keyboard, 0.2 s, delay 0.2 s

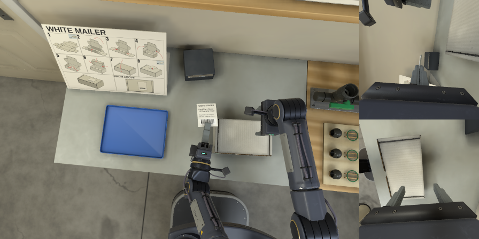R 288 933 134, -7 100 0, 6 0 100, 76. L 98 913 115, 19 12 97, -2 99 -12, 0. Base. Camera 1078, 0 99 15, 100 0 0

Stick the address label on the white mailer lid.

L> d42 f16 s18 k1 e2
